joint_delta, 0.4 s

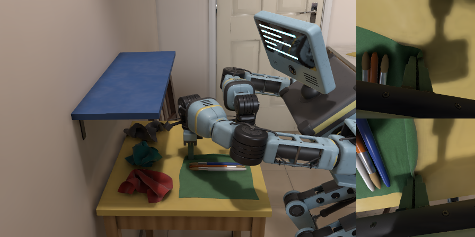R joints 140 9 -86 108 -80 91 -80, 417 41 13, 1 3 -100, 0 -100 -3, 2. L joints 141 11 -93 72 99 -92 61, 614 36 13, 2 2 -100, 0 -100 -2, 2. Torso joints 173. Base. Camera 561 1156 715, 8 -90 -44, -100 -6 -5

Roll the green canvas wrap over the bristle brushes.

R503497503496505504500501 L501500503497504494497501 B500500500
